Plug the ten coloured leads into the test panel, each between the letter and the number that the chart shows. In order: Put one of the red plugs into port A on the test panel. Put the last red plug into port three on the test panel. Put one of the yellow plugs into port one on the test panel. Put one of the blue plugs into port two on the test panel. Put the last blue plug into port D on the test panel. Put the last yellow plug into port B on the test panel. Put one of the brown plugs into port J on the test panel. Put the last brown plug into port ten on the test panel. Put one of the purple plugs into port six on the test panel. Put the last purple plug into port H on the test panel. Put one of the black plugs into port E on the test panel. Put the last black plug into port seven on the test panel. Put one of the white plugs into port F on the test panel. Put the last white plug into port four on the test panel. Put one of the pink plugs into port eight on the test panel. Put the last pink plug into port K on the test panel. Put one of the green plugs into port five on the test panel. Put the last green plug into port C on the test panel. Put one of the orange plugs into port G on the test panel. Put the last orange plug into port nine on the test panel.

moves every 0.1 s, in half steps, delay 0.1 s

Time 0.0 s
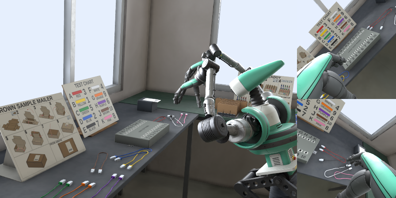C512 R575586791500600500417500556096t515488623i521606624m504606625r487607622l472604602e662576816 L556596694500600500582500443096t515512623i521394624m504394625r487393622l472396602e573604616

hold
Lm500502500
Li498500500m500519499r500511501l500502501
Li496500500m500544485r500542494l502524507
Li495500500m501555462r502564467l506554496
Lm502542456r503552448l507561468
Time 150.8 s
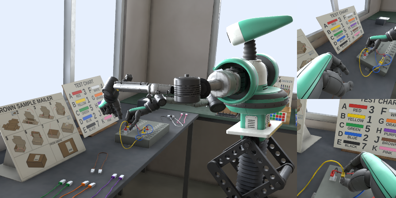C512 R484639721469585457412491546000t516536625i519558627m507545563r490543557l479542551e603606758 L473609658539587531561501421010t515471624i515436625m507456574r490459566l479461559e540559581

R500518498
R500522498t504533484
R500526500
R500530500
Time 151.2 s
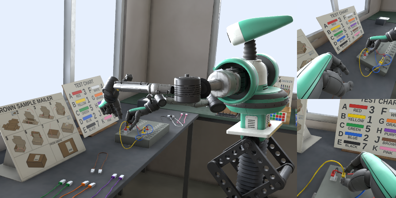C512 R484639721468584457412490546000t514537625i516558626m507545563r490543556l479542551e603606757 L473608658539587532561501421010t515471624i515436625m507456574r490459566l479461559e540559581

R500532502
R502536502
R502538502
R500538502
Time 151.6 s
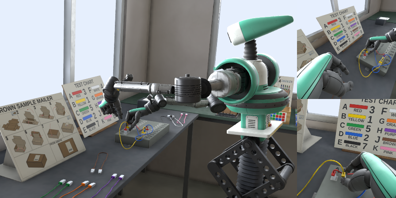C512 R484640721467584457412489546000t515537624i516558626m507545563r490543556l479542551e603607757 L474608658539587532561501421010t515471624i515436625m507456574r490459566l479461559e540559581

hold
hold
hold
R500512502t504531485i506467483 L495506493495494507500
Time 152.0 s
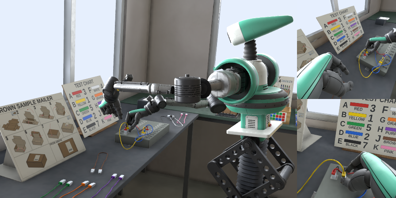C512 R484641720468585457412490546000t515537624i516558626m507545563r490543556l479542550e603607756 L473608658539587532561501421010t515471624i515436625m507456574r490459566l479461559e540559581

R500502500t503523490i504475488m499500502r500499502l500499501 L494512485488488515500
R500500500t501506497i501492496m500497505r500499503l500498505 L494524471477478523500
Rt501494500i499504499m499499509r500498508l501497506e499496506 L493534459470470533500
Rt501493500i499506499r500499505l500499508 L494542451463464538500
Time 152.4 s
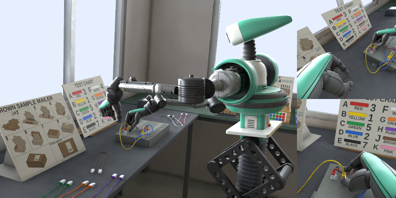C512 R484641720469585458412491546000t514536624i516559626m507543567r490542558l479540552e603607756 L472612654525594525569500428010t515471624i515436625m507456574r490459566l479461559e543559577

R500500500t501493500i499506499m500500505l499500507 L492546449457462539500
R503488506i499504500m500500502r500500502l499501506 L490548448451460538500
R506466513t500499500i499501500m500500502r500500502 L486550450449460536500
R513436524r500500502l500501503 L484548450447460534500
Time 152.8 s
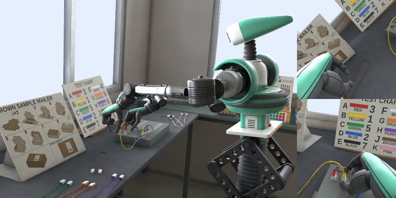C512 R485639721469585457412491546010t515529624i515565625m506543573r490541564l479539560e603606757 L469621642496600497585502448010t515471624i515436625m507456574r490459566l479461559e551558571

R520416537498498500500i500499500r500500502l500500499 L484548450446460530500
R534420567500494498500 L484550448442460525500
R547438592500492498500e543474574 L484552448441460521500
R555454612498490498500 L482552449439460517500
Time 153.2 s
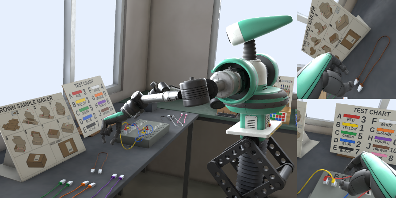C512 R489625728470585456411491545009t515529624i515565625m506544574r490541566l478539560e605603765 L466630632484592464595504468010t515471624i515436625m507456574r490459566l479461559e546560575

R558462618499490496500 L482554451440462513500
R558466620500488496500 L485554458445466507500e440536581
R558468618500488496500 L488552464455472504500
R560470620500490498500 L493546477473482505500
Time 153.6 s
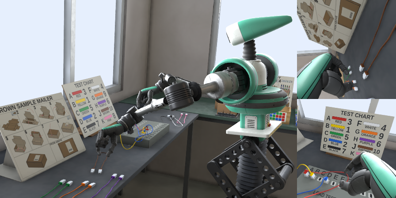C512 R501617754475585455408493538009t515529624i515564625m506544574r490541566l478539560e617598780 L463641620492566425600505494010t515471624i515436625m507456574r490459566l479461559e534567589

R560474620498490498500 L499546490488492502500
R560476620499488496500 L502528498
R558478620500488496500
R558482620500488496500 L500502498
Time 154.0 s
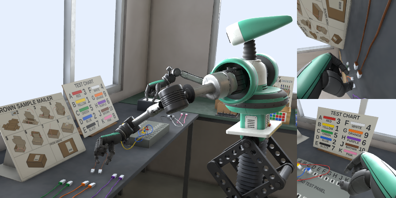C512 R513611779480586452405495531009t515529624i515564625m506544574r490541566l478539560e627593788 L462648618495560420600506499010t515471624i515436625m507456574r490459566l479461559e530572596

R558486618500488496500
R558488618500488496500
R558488618500488498500
R553488607500488498500
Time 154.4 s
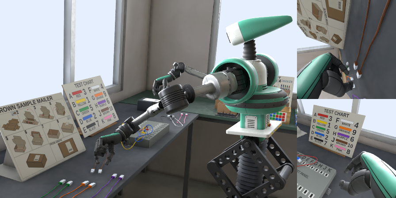C512 R524609804486586451403497523009t515529624i515564625m506544574r490541566l478539560e631588792 L462648618495560420600506499010t515471624i515436625m507456574r490459566l479461559e530572597

R545490592500490498500
R532494566500492496500
R523496545
R511498524502498498500
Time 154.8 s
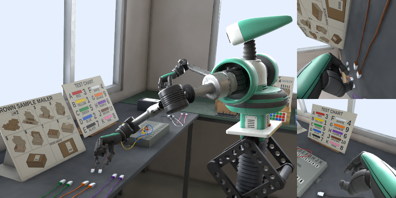C512 R532607821490586450401499517009t515529624i515564625m506544574r490541566l478539560e628582794 L462648618495560420600506499010t515471624i515436625m507456574r490459566l479461559e530572596

hold
hold
R500500498500500500500
L500502500t500498500i500501500
L496514500t501496499i501503499
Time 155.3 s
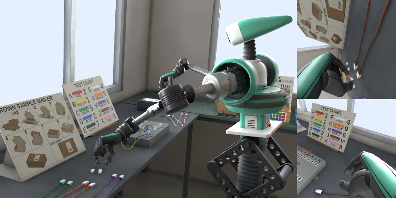C512 R533607823491586451401499516009t515529624i515564625m506544574r490541566l478539560e627580794 L462648618495560420600506499010t515471624i515436625m507456574r490459566l479461559e530572596

L492526499502502500500t500498500i500501500
L490530497t500497500i500502500
L492530497t501493498i501506498m500500497r500500498l500500498
L498528500t500501500i500500501m499500500r499500500l501500500
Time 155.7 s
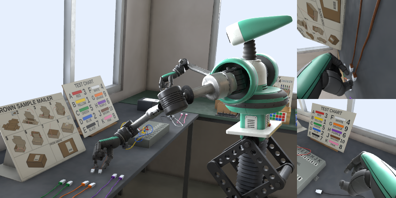C512 R533607823491586451401499516009t515529624i515564625m506544574r490541566l478539560e627580794 L461653617495560420600506498005t515467624i515438625m507456574r490459566l479461559e529574598

L500524502r500500501l500500501
L500516500t501503501i499496501l500500501
Lt502497500i500504499m500500499r500500499l500500499
Lt502501501i500499500m500500498r500500498
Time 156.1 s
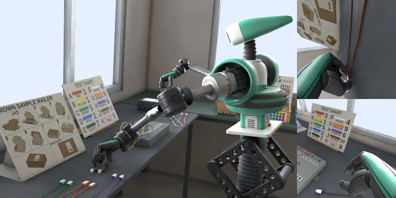C512 R534607823491586451401499516009t515529624i515564625m506544574r490541566l478539560e627580794 L461656617495560420600507498004t513467623i515438625m506456574r490460566l478461560e529576600

L500508498
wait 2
Lt503496499i501503499
Lt503491498i501508498m500500498r500500498l500499498
L500506498t504486496i502513496m500500497r500500497
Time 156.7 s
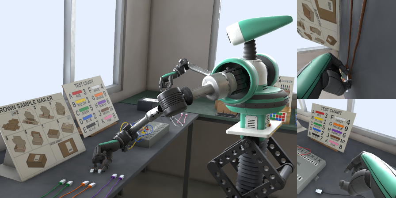C512 R534607823491586451401499516009t515529624i515564625m506544574r490541566l478539560e627580794 L461656618494560420600507498004t512466624i515439625m506456572r490460564l479461558e529576600

Ll501499498
Li502513496m500500497r500500497l501499498
L500506498m500500497r500500497l501499498
Lm500500497l500500498
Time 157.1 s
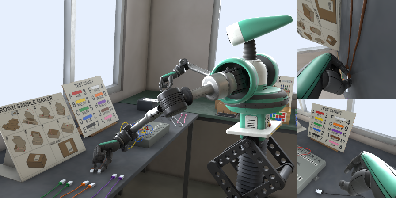C512 R534607823491586451401499516009t515529624i515564625m506544574r490541566l478539560e627580794 L460656617494560420600507498000t513463623i516440625m506456569r490460561l479459555e529576600

Li502513495m500500497r500499497l500500498
L500496498
L502476498m500500497l500499498
L505448509504502499500m500500497r499499498
L510426531510502497500t501492498i501508498l500499498
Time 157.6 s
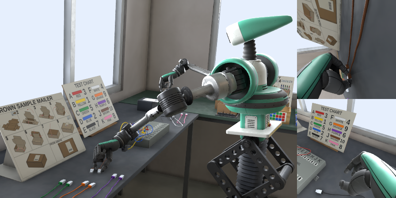C512 R533607823491586451401499516009t515529624i515564625m506544574r490541566l478539560e627580794 L460655617495560420600506498000t514463623i516441625m506455565r490459558l479459553e529575599

L520422563520504498500t500496499i501505499r499499499l500500499e502464482
L530428596531506498500t500494498i501506498r500499500
L536436615535508496500t501492498i502508498
L537440624539508497500t501491497i501509497r500499500
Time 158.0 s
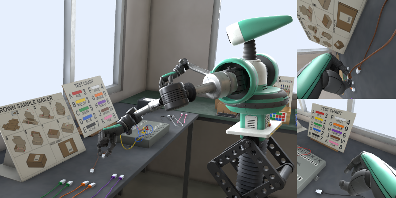C512 R534607823491586451401499516009t515529624i515564625m506544574r490541566l478539560e627580794 L464640629493570429600506496001t514464624i516440625m506455563r490458556l478458551e530569595

L537440625539508497500t501489497i501511497
L537438625539508495500t502488496i502512495e485486524
L537440625539508495500i502513495m500499500e482486530
L537442627539508495500t502488496e482488534
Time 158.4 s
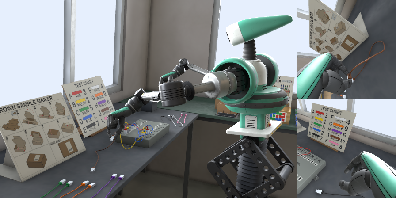C512 R533607823491586451401499516009t515529624i515564625m506544574r490541566l478539560e627580794 L471629656491587451599506491000t513464624i516441625m506456563r490457556l478458551e528566598

L537454627539508493500t502490497i501510497r500500499e481496540
L536464629541508493500t501494498i501506498e482502544
L536478631541510493500i501505499r500500501e481506552
L536488633541510493500m500501501r500500501l501500501
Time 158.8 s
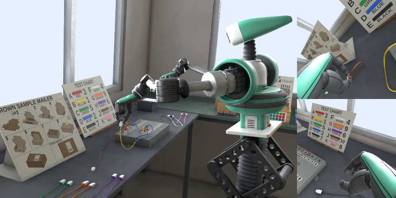C512 R533607823491586451401499516009t515529624i515564625m506544574r490541566l478539560e627580794 L477620680492596474599505488001t513464624i516441625m506455563r490457556l478458551e524565606

L538496634539510491500t501493498i501507498
L536496633541508491500t501492498i501510497
L536498633541508491500t501491497i501511496m500499500r500500499l500500499e492520562
L536500633542510489500t502489497i502512496m500499499e496522564
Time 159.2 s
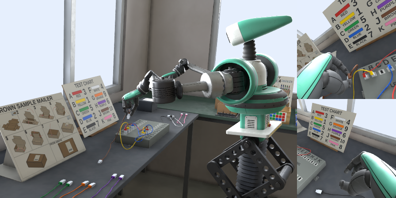C512 R533607823491586451401499516009t515529624i515564625m506544574r490541566l478539560e627580794 L486618712498600506598503482001t513464624i516440625m506456564r490457557l479458552e521569618

L536508633542510489500t502487496i502513495e500528564
R500500500 L536522633542508489500e506538567
L534536631540508489500
L532544629540508489500
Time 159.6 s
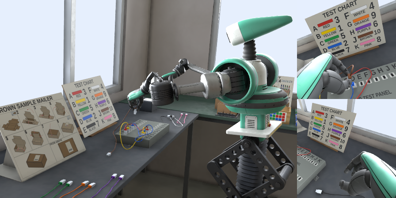C512 R533607823491587451401499516009t515529624i515564625m506544574r490541566l478539560e627580794 L493619741507594533597501477001t513464624i516441625m506455563r490457556l478459551e520574632

L530552619537508491500
L525556604533506492500e528546564
L517554573523504493500e526536548
L508552535512502498500e519530525
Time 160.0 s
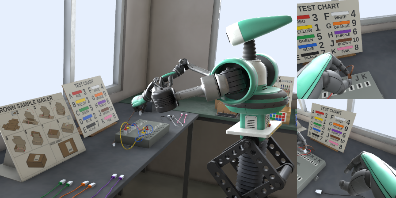C512 R533607823491587451401499516009t515529624i515564625m506544574r490541566l478539560e627580794 L500628766516582555596500471001t513464624i516441625m506455563r490457556l478459551e525584647

L501542508e511522507
L498524498e506512501
Lt501492497i501508497
Lt501495499i501504499
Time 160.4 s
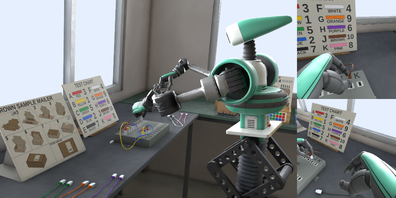C512 R533607823491586451401499516009t515529624i515564625m506544574r490541566l478539560e627580794 L501636771518579559595500470001t513464624i516441625m506455563r490457556l478459551e527588650

Lm500501501r500500501l500500501
Lm500501502
hold
hold
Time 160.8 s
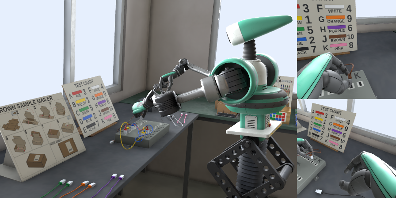C512 R533607823491586451401499516009t515529624i515564625m506544574r490541566l478539560e627580794 L501636771518579559596501470001t513464624i516440625m506456563r490457557l478459551e528588650

hold
hold
hold
hold
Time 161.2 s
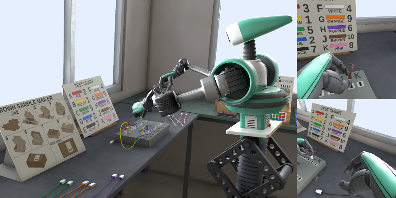C512 R533607823491586451401499516009t515529624i515564625m506544574r490541566l478539560e627580794 L501636771518579559596501470001t513464624i516440625m506456564r490457557l478458552e528588650

hold
hold
hold
hold
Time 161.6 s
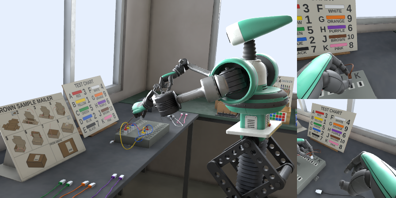C512 R533607823491586451401499516009t515529624i515564625m506544574r490541566l478539560e627580794 L501636771518579559596501470001t513464624i516440625m506456564r490457557l478458552e528588650

L508504501500496496500
L514508502499494492500
L518512502499494490500
L512512501499496492500
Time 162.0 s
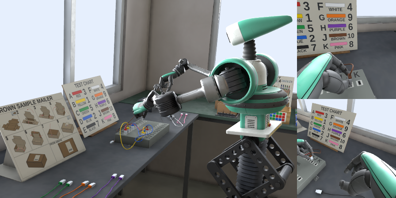C512 R533607823491586451401499516009t515529624i515564625m506544574r490541566l478539560e627580794 L503637771519578559596498472001t513464624i516440625m506456564r490457557l478458552e528589651

hold
L502502500500498500500
hold
hold
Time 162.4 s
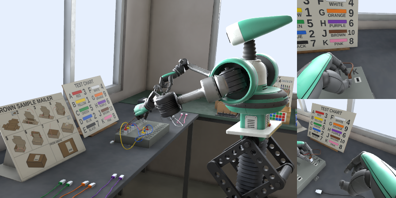C512 R533607823491586451401499516009t515529624i515564625m506544574r490541566l478539560e627580794 L504639771520578559597495475001t513464624i516440625m506456564r490457557l478458552e529590651

L500502500
L500506500
L502510498
L502510498
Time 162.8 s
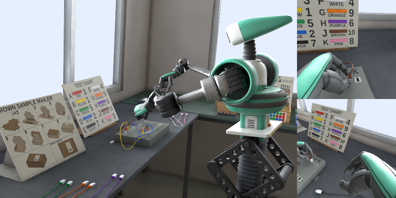C512 R533607823491586451401499516009t515529624i515564625m506544574r490541566l478539560e627580794 L504639771520578560597495475001t513464624i516440625m506456564r490457557l478458552e529590652

L500512500
L500514500t501494498i500506498m500500501r500500501l501500501
Lt501493498i501507498m500499500r499500500
Lt501491497i501509497m500499499r500500499l501500500
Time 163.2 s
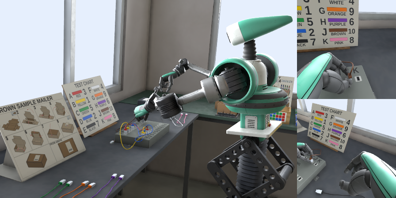C512 R533607823491587451401499516009t515529624i515564625m506544574r490541566l478539560e627580794 L504641771520578560597495475001t514464624i516440625m506456565r490457557l478459552e530591652

Lt501490497i502510497l500500499
Lt501489496i502511496m500500499
Lt501484494i502516494
Lt503475489i504525489
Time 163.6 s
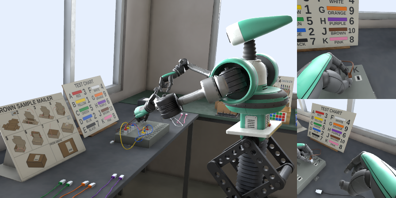C512 R533607823491586451401499516009t515529624i515564625m506544574r490541566l478539560e627580794 L504642771520578560597495475001t514463624i517440625m506455564r490457557l478459551e530591652

L500502500t504472487i505527487
L500506500i505528487
L498510500
L498514500
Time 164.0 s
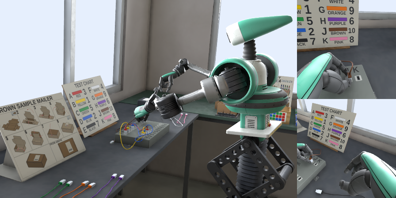C512 R533607823491586451401499516009t515529624i515564625m506544574r490541566l478539560e627580794 L504642771520578560597495475000t513462623i516441625m506455563r490458557l478459551e530591652

L498516500
L498520500
L498522500
L500524500
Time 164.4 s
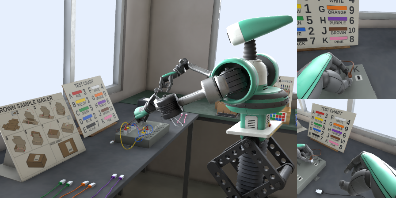C512 R534607823491587451401499516009t515529624i515564625m506544574r490541566l478539560e627580794 L504643771520578560597495475000t514462623i517441625m506455563r490458557l478459551e530592652

L500526500
hold
hold
hold
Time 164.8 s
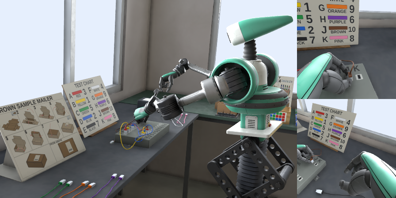C512 R534607823491587451401499516009t515529624i515564625m506544574r490541566l478539560e627580794 L504644771520577560597495475000t515462623i517441625m506455563r490458557l478459551e531593652

R506486497502502498500 L498510500t501486495i501515495
R519468490504506499500e542496515 L500502500t500501500i500501500
R537448480508510497500 L500500500i500499500
R550434468509512495500 Lt500501500i500499500
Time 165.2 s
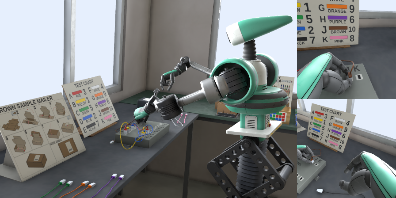C512 R536603822490588453402499519009t515529624i515564625m506544574r490541566l478539560e631580795 L504644771520578560597495475002t514464624i517440626m506455563r490458557l478459551e530593652

R562416457513514496500 Lt500501500i500498500
R570406454515516496500 L500496498t500502500i500498500
R577406449515518494500 L499480494t500503500i500497500
R581414446517522492500 L496456487e482478484
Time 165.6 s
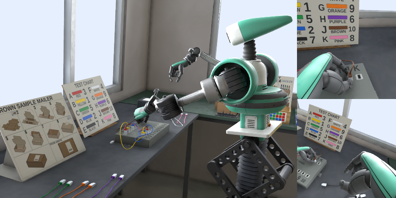C512 R549586814488592463404499529009t515529624i515564625m506544574r490541566l478539560e649576798 L504644771520578559597495475005t515466624i517437626m506455563r490458557l478459551e530593652

R588426440519524492500 L487428472498500502500t500502500i500499500m500500501r500500501l500500501e474464469
R592436439521526491500 L478414453496500503500t500502500i499501500m500501505r500501502e469456454
R588448442521526491500 L461420427489500509500t500502501m500502507r500502506l501502505e469454438
R577460449517522492500 L446440403482502512500t500502501i498500500m500501507r500500505l500501503e471454426
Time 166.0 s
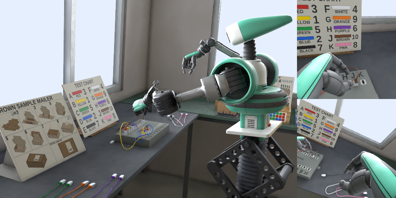C512 R567572803488597480411498546009t515529624i515564625m506544574r490541566l478539560e669564798 L501629764518580558597496475007t514468624i517436626m506456566r490458558l478459552e526587646

R557474461513516494500 L433460389478502515500m500502504r500501503l501503504e478458419
R537482474509512495500 L429474386476502517500m500500502r500500502l501502503e486462420
R520490488 L429476386478502517500m500500502r500500502l501501503e494464421
L431476387478502517500r500500502e497464423
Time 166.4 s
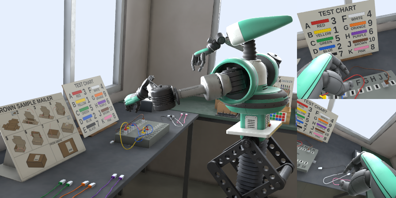C512 R578567796489599490417496556009t515529624i515564625m506544574r490541566l478539560e683551792 L487622741509589545597504475008t514470625i515436626m507458572r490459563l479462557e521578630

L431482387478502517500m500499502r500500502e503468426
L433498389478502517500l500499501e508478433
L438530400480504518500t501500500r500501501e513492443
L444560412482504516500r500501501e514504455
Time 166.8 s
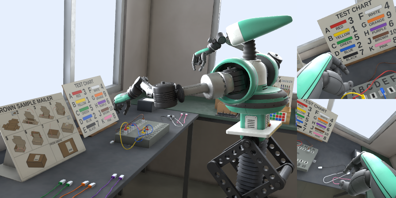C512 R578567796489599490417497555009t515529624i515564625m506544574r490541566l478539560e684550791 L473620718497595531595512472009t514470625i515436626m507457574r490459565l479461559e522572614

L460576435487502510500
L471574456491500507500
L485570476
L493566489498500504500
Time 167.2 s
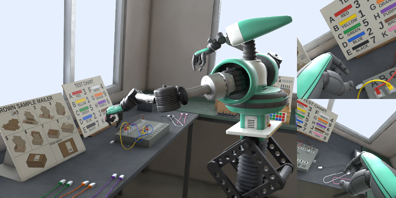C512 R578567796489599490417497555009t515529624i515564625m506544574r490541566l478539560e684550791 L465635705491597523594516469009t515470625i515436626m507457574r490460566l479461559e525574608

L498558498500500502500
L500546500
L500526500
hold
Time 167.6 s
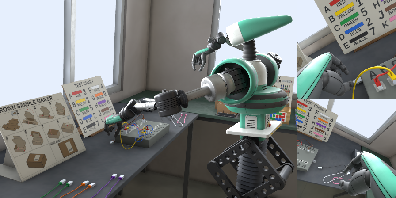C512 R578567796489599490417497555009t515529624i515564625m506544574r490541566l478539560e684550791 L465646704491597522594516469009t515470625i515436626m507457574r490460566l479461559e526579609

L500500500
hold
L500502502498500500500
L501512512490498497500
L501522522481498492500e486496551
L501530526475498489500
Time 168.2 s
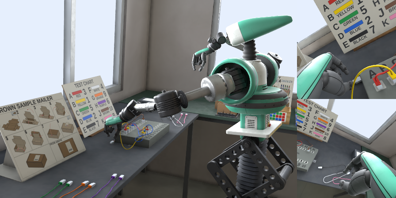C512 R578567796489599490417497555009t515529624i515564625m506544574r490541566l478539560e684550791 L465648705491598520594515469009t515470625i515436626m507457574r490460566l479461559e525580611

L499532524477498491500
L502536514485500494500
L501532504
L500520498498500500500
